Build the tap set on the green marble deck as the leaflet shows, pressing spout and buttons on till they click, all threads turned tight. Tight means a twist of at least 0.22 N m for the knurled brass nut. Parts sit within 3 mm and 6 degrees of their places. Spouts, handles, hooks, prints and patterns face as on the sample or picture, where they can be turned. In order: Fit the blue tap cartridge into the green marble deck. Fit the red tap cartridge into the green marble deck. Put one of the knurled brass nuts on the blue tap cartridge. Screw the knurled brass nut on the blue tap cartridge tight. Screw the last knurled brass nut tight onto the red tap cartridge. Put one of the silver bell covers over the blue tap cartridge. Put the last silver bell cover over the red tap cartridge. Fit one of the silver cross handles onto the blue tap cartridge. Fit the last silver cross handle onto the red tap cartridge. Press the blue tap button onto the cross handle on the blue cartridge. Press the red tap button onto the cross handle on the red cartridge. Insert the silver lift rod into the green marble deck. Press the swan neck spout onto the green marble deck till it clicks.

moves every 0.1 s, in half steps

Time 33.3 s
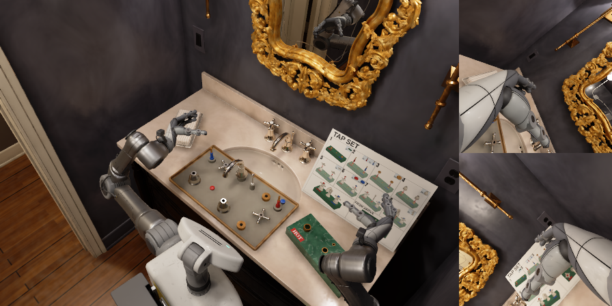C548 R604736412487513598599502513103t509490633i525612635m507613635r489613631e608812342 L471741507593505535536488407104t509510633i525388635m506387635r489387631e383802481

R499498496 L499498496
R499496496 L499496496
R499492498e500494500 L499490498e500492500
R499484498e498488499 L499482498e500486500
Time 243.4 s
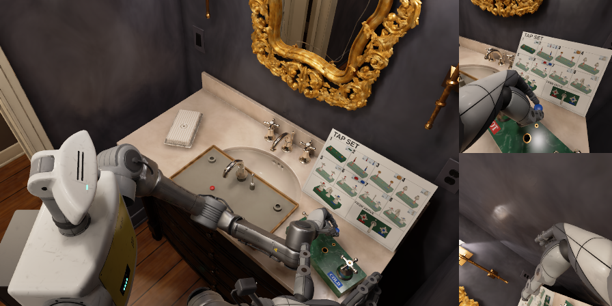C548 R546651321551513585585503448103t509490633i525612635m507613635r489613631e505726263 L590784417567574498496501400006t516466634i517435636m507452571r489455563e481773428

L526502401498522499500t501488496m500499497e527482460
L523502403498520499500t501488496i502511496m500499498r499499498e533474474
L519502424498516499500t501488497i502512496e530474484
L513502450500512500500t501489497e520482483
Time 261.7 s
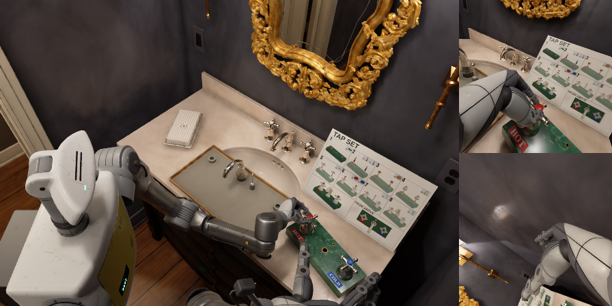C548 R545650321551513585586503448103t509490633i525612635m507613635r489613631e505726263 L570789434577564501502500400005t516465634i517436635m507452570r489454562e455786436

L502514501t503468486r500499499
Lt503468487i506531485m500499498
Lt503470488i506530486
Lt503471489i506529487
Lt503473489i505527488
Lt502477491i504523490
L501508502t502480493i504521492
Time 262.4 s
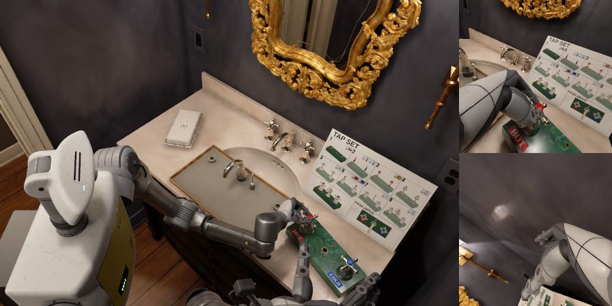C548 R545650321551513585586503448103t509490633i525612635m507613635r489613631e505727263 L570789434577564502502500400005t516464634i517436635m507451568r489453561e455787435

L501500502t501482494i503519493
L502494501t501484495i503517494
L500488500t501484495i502516494
Lt501485496
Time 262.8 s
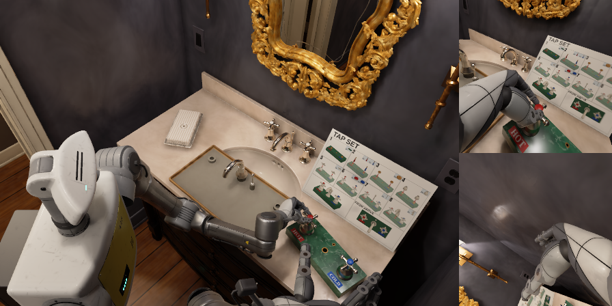C548 R546651321551513585586503448103t509490633i525612635m507613635r489613631e505727263 L570789434576565501502500400006t516465634i517436635m507451568r489453561e455787435

L500490500t501485496i503515495
Lt501485496i502514495
Lt501485495
L500492500t501486495
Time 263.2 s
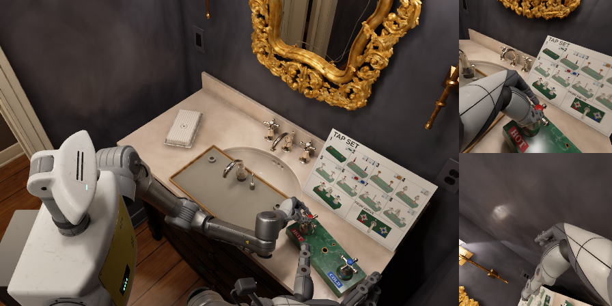C548 R546650321551513585586503448103t509490633i525612635m507613635r489613631e505726263 L570788434576565501502500400006t516466634i517436635m507451568r489453561e455786435

L500496500t501486496
L500500500t501489497i502510497
Lt500496499i500503499
Lt500500501i500499500
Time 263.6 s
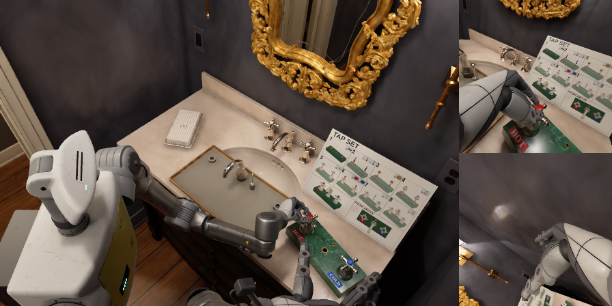C548 R545650321551513585586503448103t509490633i525612635m507613635r489613631e505726263 L570789434576565501502500400008t516467634i517435635m507451568r489453561e455787435

Lt500501500
hold
Lt500501500i500499500
Lt500503500i500497500
Lt499506500i499493500m500501503r500501503
Lm500501505r500501505
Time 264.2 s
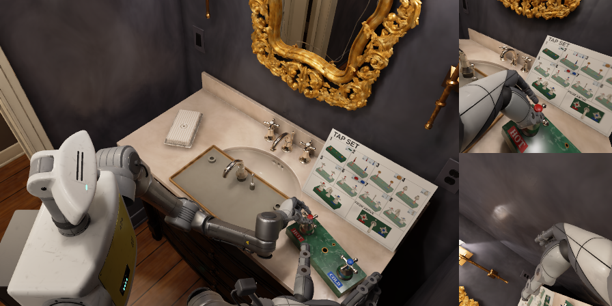C548 R546651321551513585586503448103t509490633i525612635m507613635r489613631e505726263 L570789434576565501502500400015t515471634i516430635m507452569r489454562e455786435

Lt500502500m499502508r500501506
Li500498500m499501504r500501506
Lm500500502r500502505
Lm500500502r500502504
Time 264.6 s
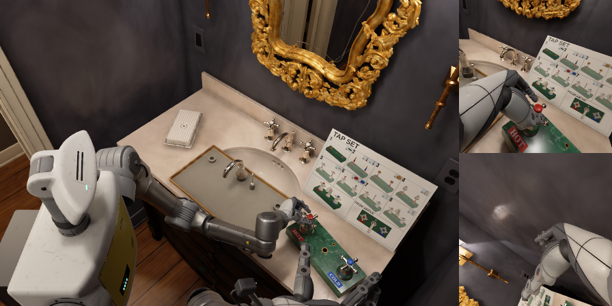C548 R546651321551513585586503448103t509490633i525612635m507613635r489613631e505726263 L570789434576565501502500400017t515472634i516426635m507453574r489456570e455786435

hold
hold
L483486501m500500502e498500508
L465476504500498500500t500499500i500502500m500500504e487504509
L447482522501488498500t500495499i500503499e476508503
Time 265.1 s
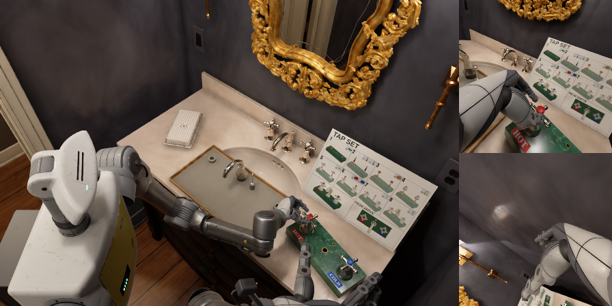C548 R546651321551513585586503448103t509490633i525612635m507613635r489613631e505726263 L567786434576565502502500400016t515472634i516426635m507454577r489457571e454787436

L433494540501478498500t501491498i501508498m500499500r500500498e466512500
L427504555501472498500t500498500i500501500m500499501r500500501e460514500
L424512563501468498500t500503501r500500501e458512500
L423516566500466500500t499505501e458510500
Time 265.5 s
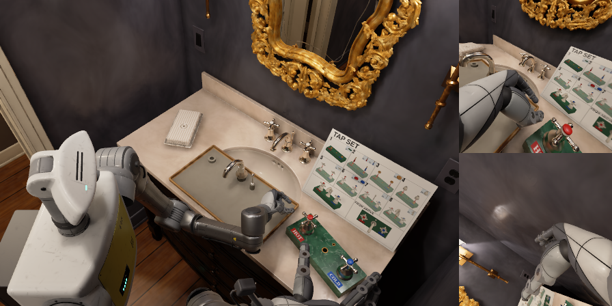C548 R545651321551513585586503448103t509490633i525612635m507613635r489613631e505726263 L554786443576564514518500402010t516467634i517430635m507453579r489457571e444790437

L421514566500464500500e460510500
L421516566501464498500e462508501
L423516568502464499500e463508499
L423514566502464499500e466506500
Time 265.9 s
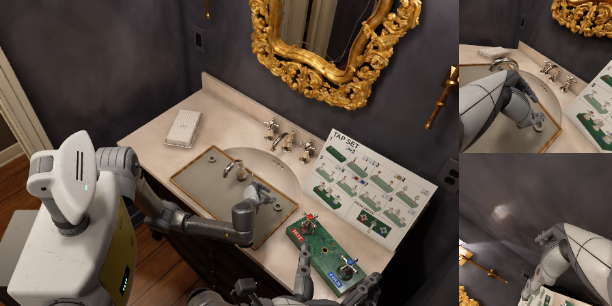C548 R546651321551513585586503448103t509490633i525612635m507613635r489613631e505726263 L536790460570563535545500411015t515471634i517428635m507453580r489457572e434792437

L423514566501464498500e468504501
L423516566500464500500e470502501
L426514563502466501500e473502500
L441510551502474501500e481502500
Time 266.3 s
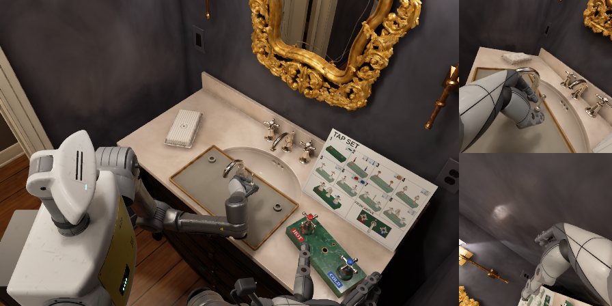C548 R546650321551513585586503448103t509490633i525612635m507613635r489613631e505726263 L521792473561562549563500422015t515471634i517428635m507453580r489457572e427793438

L457508537500480500500e489502501
L477504520
hold
hold
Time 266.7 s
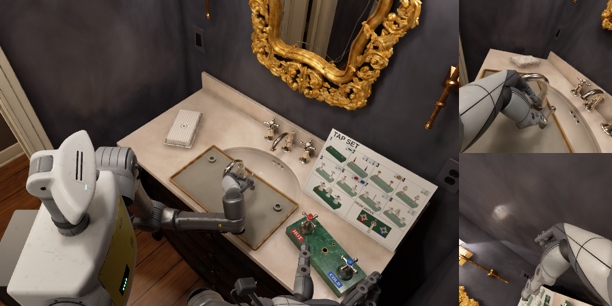C548 R546651321551513585586503448103t509490633i525612635m507613635r489613631e505726263 L513794480555562556572500430015t515471634i517428635m507453580r489457572e424793438

L498498499500498500500
L498498499
L501500502
L512504514
